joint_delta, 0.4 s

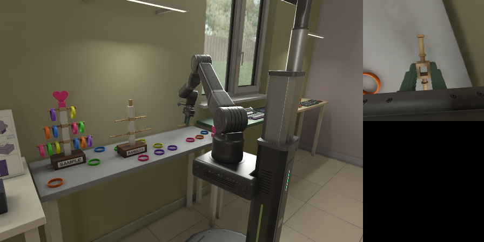R joints 31 64 55 11 62 -98, 609 -354 60, 9 15 -98, 89 -46 1, 23. Torso joints 451. Base. Camera -394 854 522, 63 -73 -27, -75 -66 3

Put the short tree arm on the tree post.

R427405593498504541477 B500500500
